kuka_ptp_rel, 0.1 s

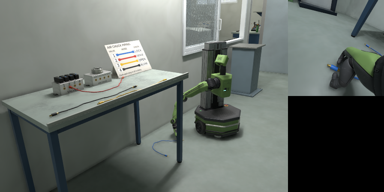R joints -51 46 56 33 73, 62 -521 9, 7 26 -96, 93 -36 -3, 20, tips 17 22 106, 17 72 108, 6 43 74, -10 40 66. Torso joints 72. Base. Camera 2125 -1669 1343, -89 32 -32, 35 94 -4

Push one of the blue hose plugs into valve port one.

PTP_REL {A1 0.31, A2 -0.35, A3 -0.18, A4 -0.24, A5 -0.30}
GRIP(20.2)
